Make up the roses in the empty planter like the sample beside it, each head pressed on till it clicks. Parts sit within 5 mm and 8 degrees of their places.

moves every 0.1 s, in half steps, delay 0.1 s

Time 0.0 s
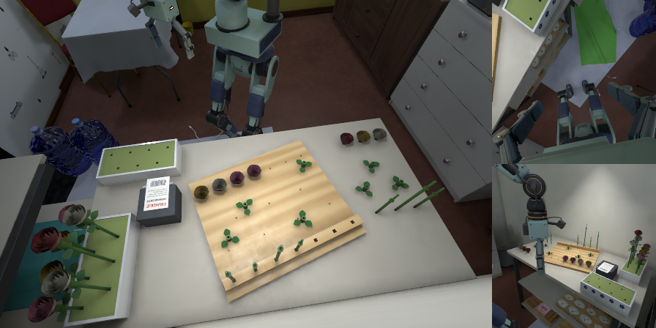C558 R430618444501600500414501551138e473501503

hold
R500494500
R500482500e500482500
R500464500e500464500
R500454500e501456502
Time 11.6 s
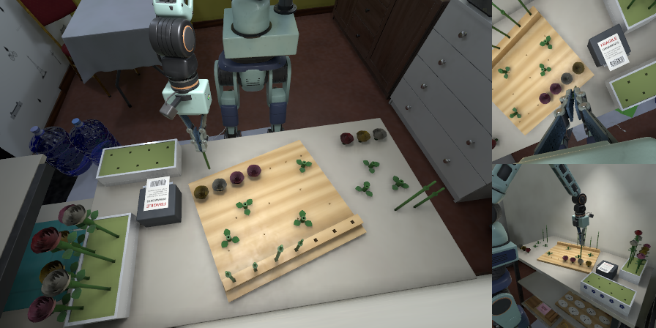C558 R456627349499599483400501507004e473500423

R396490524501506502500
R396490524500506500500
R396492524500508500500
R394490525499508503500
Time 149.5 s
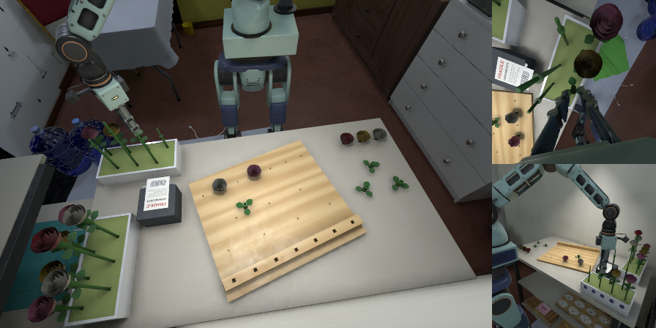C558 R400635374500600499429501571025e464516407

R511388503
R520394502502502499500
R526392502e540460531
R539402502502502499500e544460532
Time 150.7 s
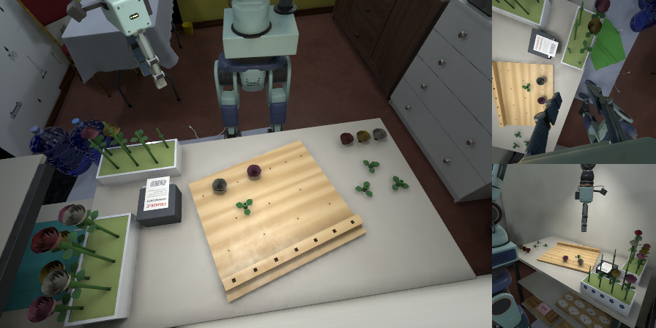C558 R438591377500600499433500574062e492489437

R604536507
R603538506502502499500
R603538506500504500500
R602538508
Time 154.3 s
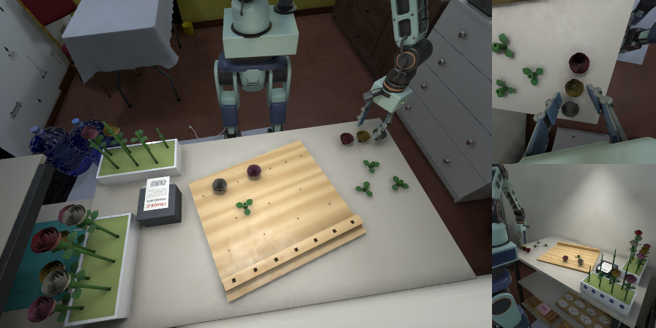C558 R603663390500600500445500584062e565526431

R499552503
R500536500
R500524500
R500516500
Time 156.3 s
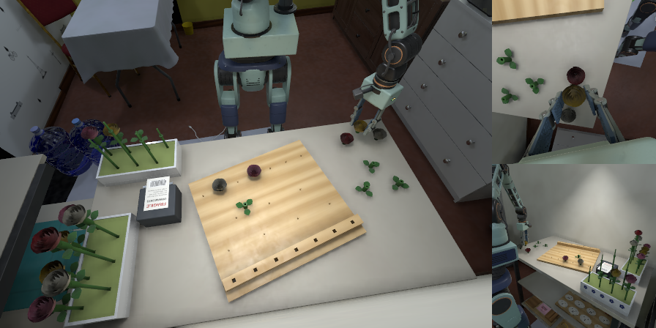C558 R592658389501600499444501583047e560520430

R400462491
R400466491501496502500
R396468491501494502500
R394472491501494502500
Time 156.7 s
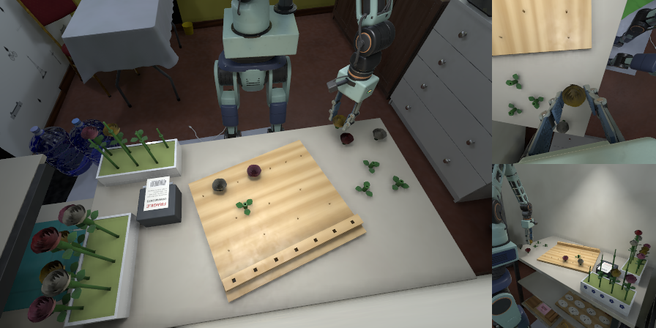C558 R570649387501600499442501581047e546508429

R396474491501494502500
R396474491501496502500
R394474491501496502500
R394474491501494502500
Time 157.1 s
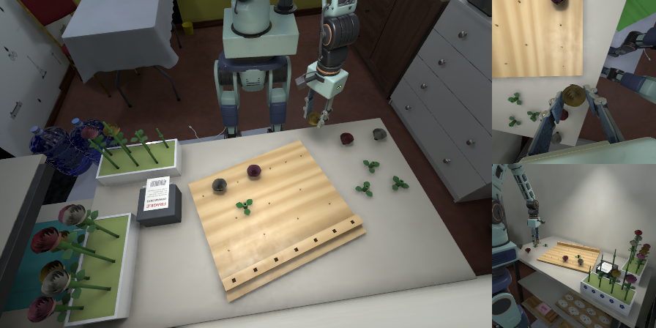C558 R547643386501600499439501579047e531500429

R393474489501494502500
R394476491501496502500
R394476491501496502500
R396474491501494502500
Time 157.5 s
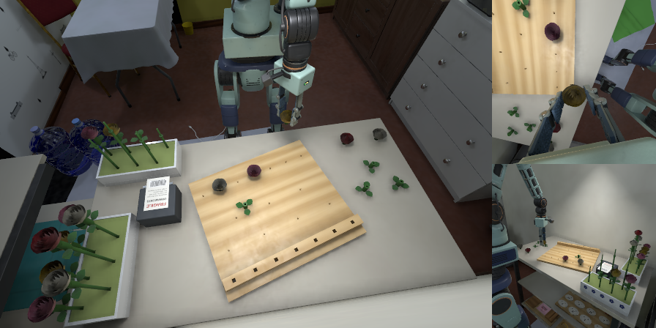C558 R521637383501600499435501576047e515493430

R394474491501494502500
R392474492501494502500
R392474492501496502500
R394476491501496502500
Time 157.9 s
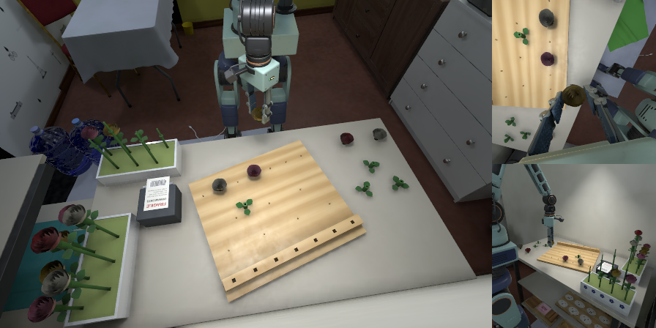C558 R497631382501600499432501573047e504491433

R394476491501494502500
R394476493501494502500
R396474491499496503500
R396474493499496503500
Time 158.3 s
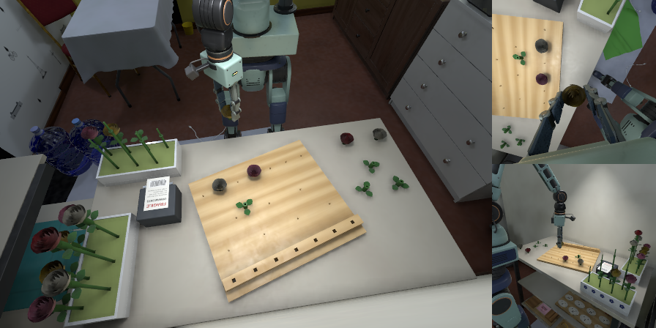C558 R477626380501600500429501571047e498490433

R394476493500494500500
R392476492500494500500
R394476491501496502500
R396474493501496502500
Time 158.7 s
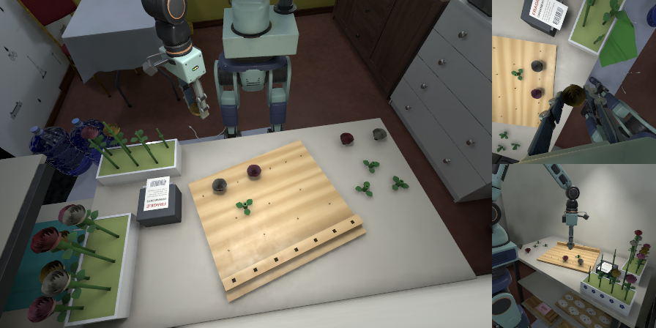C558 R454621378501600499426502568047e490491432

R394476493501494502500
R392476492
R396478491498496501500
R396480493498496501500
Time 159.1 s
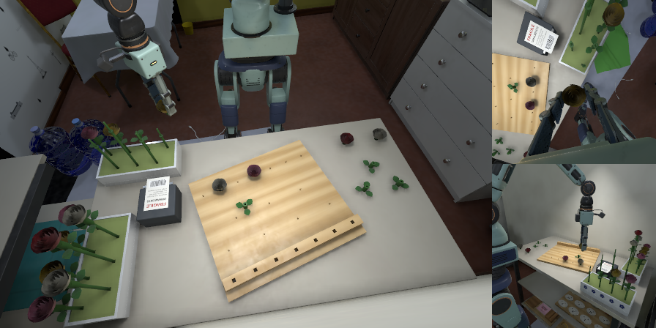C558 R431615376501600499424501565047e482495428

R392484494501496502500
R396492493
R404504492
R429518494
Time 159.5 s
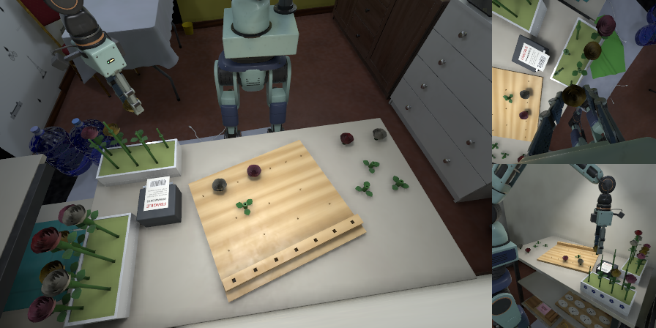C558 R408613374501600499423501563047e470501422

R461534496
R489532497
R500514500
hold
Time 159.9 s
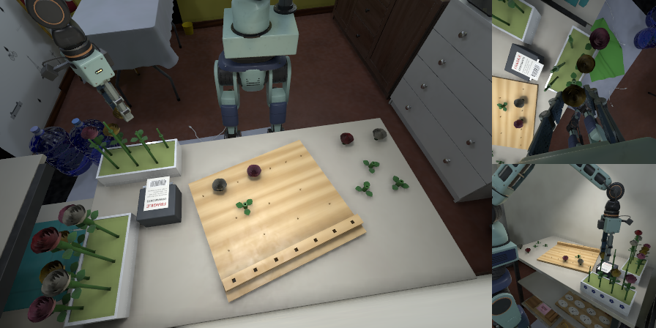C558 R400618373500600499423501563047e463507418

hold
hold
R500534500
R500564500
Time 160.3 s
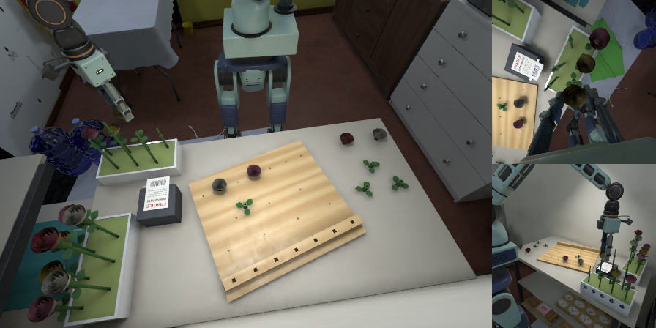C558 R401621374500600499423501563047e463508417

R499564498
R500544500
R502528499
R500522500
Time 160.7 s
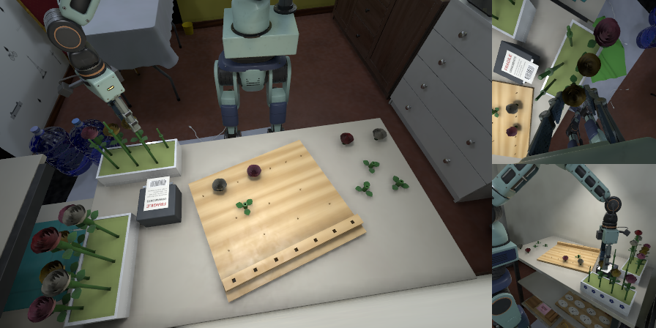C558 R400632373500600499423501563047e460512414

R500516500
R500512500
R500508500
hold
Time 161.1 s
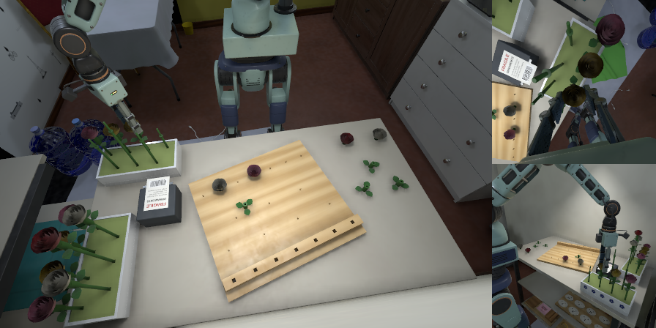C558 R400634373500600499423501563047e459513413

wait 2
R501506502
R501510502
R500516500
R500520500
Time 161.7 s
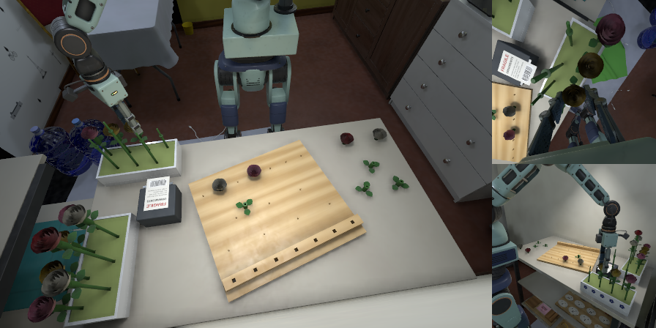C558 R400635373500600499423501563047e459514413

hold
R501512502
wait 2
R501506502
R501500502500500500512
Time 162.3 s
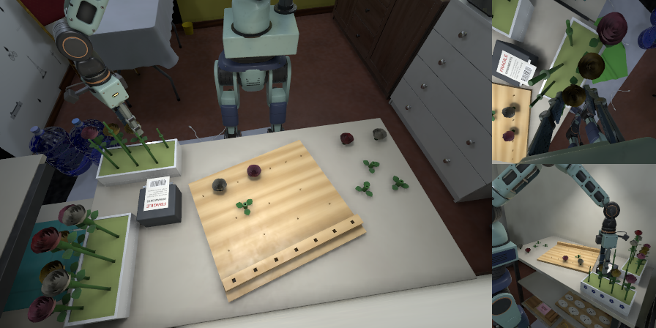C558 R400636373500600499423501564047e458514413

hold
hold
hold
R500494500
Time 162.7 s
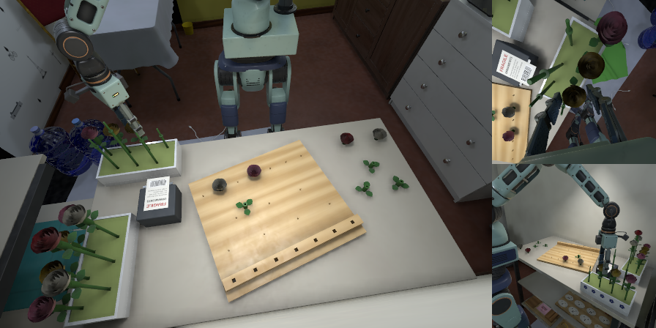C558 R400636373500600499423501564060e458514413

R500474500
R504450501500500500470
R523432501500498500500
R546428499502494499500
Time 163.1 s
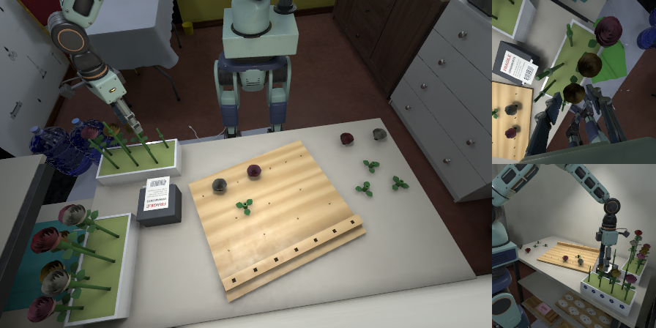C558 R401628374500600498423501563056e462508416

R573446497502488499500
R595472494500480500500
R606490488500472500500
R606500481502468499500
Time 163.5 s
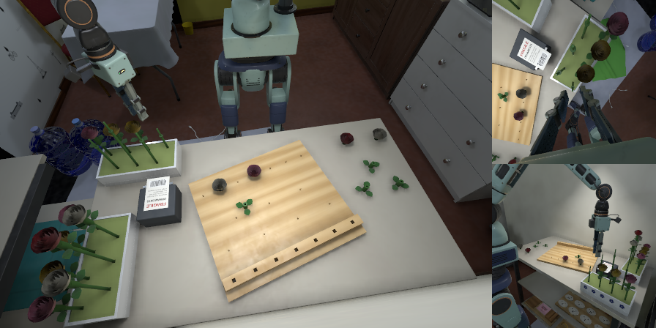C558 R416619373500600499417501556030e471501421

R604508476502466499500
R604514469501466497500
R599520463501466497500
R595526456500466500500
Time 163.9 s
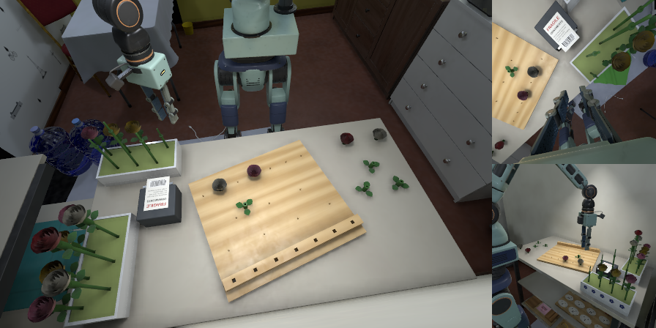C558 R439620368500600499406500534030e481497424

R593532450500466500500
R590532447499466498500
R581536441499466498500
R578542438499466498500
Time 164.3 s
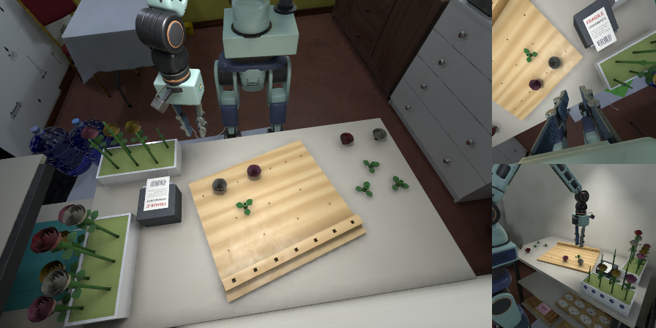C558 R459626358500600500400500508030e486499418

R575546433500466500500
R568548431500466500500
R561550431499466498500
R558554428499466498500
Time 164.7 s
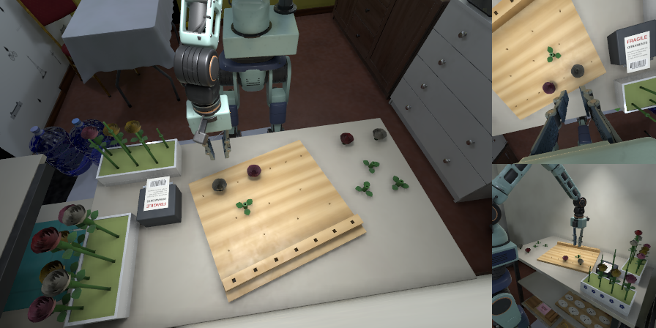C558 R475636344500600500402500482030e490508406

R549560427498470501500
R547566427498474501500e521572442
R537568439497482499500e517572450
R528570451497488499500
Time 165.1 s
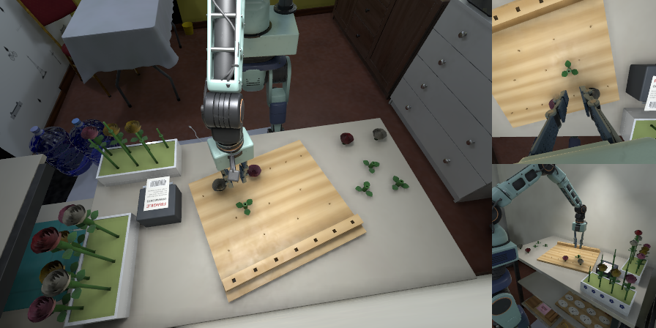C558 R488651326500600501409501458030e494527391

R513560470
R504546488
R501526497
hold
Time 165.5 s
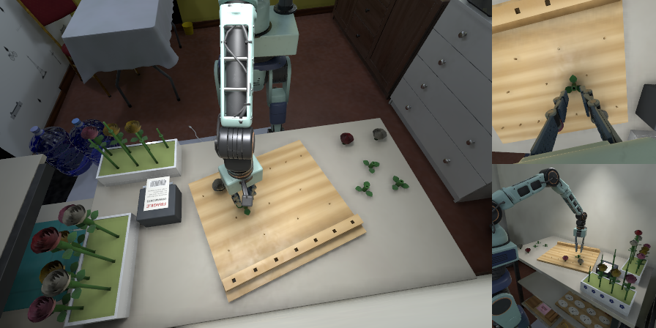C558 R491663321500600501411501455030e495536386

hold
hold
R498512501
R498528501
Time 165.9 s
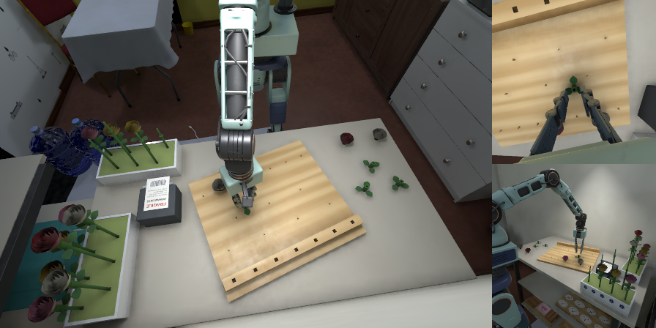C558 R491663321500600500411500455030e495536386

R500536500
R500534500
R500522500
R500514500
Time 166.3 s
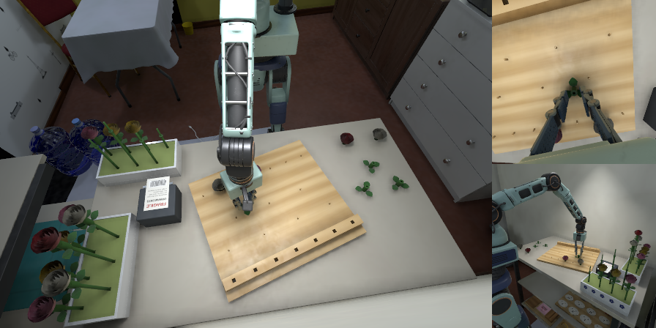C558 R491670321500600500411500455030e494540384

R500506500
hold
hold
hold
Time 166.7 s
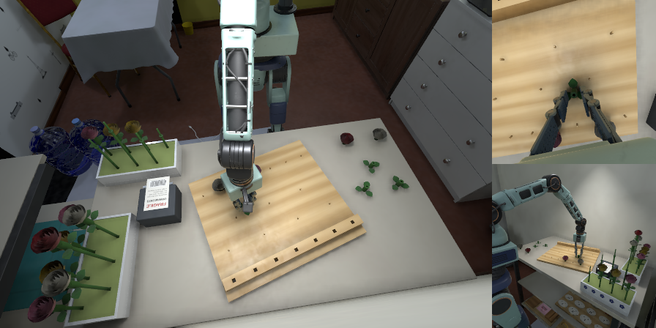C558 R491672321500600500411500455030e494541383

R500500500500500500482
hold
hold
hold
